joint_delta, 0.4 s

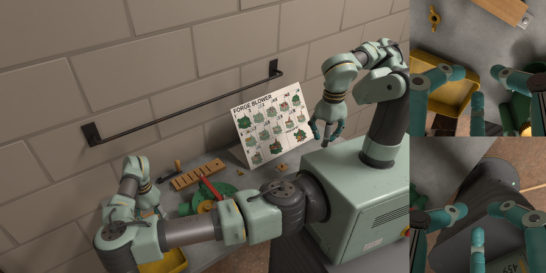R joints 112 24 -70 135 -95 117 55, 264 -79 320, 0 0 -100, -93 -37 0, 29, tips 0 -23 146, 20 11 146, -20 11 146. L joints 82 87 -89 105 -121 102 -35, 356 517 100, -3 -4 -100, 94 -35 -2, 35, tips 0 26 147, 22 -13 146, -22 -13 147. Torso joints 273. Base. Camera -287 461 876, 78 -20 -59, -31 -94 -10

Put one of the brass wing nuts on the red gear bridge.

R500501500500500500499499t500500500i500500500m500500500 L436499485331538384599501t500500500i500500500m500500500 B500500500
